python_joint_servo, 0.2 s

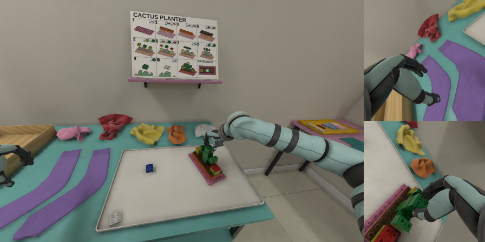R joints 72 80 -51 111 90 -75 62, 570 -268 124, 0 0 -100, 98 21 0, 26, tips 13 19 104, 18 58 105, 3 58 105. L joints 139 98 -123 119 -119 64 -141, 522 336 187, 0 0 -100, -100 -8 0, 53, tips 13 -6 104, 18 -72 106, 3 -72 105. Torso joints 163. Base. Head -15 18. Camera 210 -24 500, 82 -24 -51, -25 -97 6
right.servo_j([1.258, 1.399, -0.887, 1.935, 1.576, -1.305, 1.075])
right.gripper.move(0.026)
right.move_thumb(0.013, 0.019, 0.104)
right.move_index(0.018, 0.058, 0.105)
right.move_middle(0.003, 0.058, 0.105)
left.servo_j([2.429, 1.717, -2.150, 2.083, -2.084, 1.120, -2.459])
left.gripper.move(0.053)
left.move_thumb(0.013, -0.006, 0.104)
left.move_index(0.018, -0.072, 0.106)
left.move_middle(0.003, -0.072, 0.105)
torso.move(0.163)
base.move(0.000, 0.000, 0.000)
head.move(-0.257, 0.310)

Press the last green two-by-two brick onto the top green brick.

right.servo_j([1.251, 1.399, -0.888, 1.935, 1.570, -1.299, 1.073])
right.gripper.move(0.011)
right.move_thumb(0.015, 0.043, 0.097)
right.move_index(0.017, 0.042, 0.100)
right.move_middle(0.003, 0.050, 0.102)
left.move_thumb(0.013, -0.007, 0.105)
head.move(-0.257, 0.311)
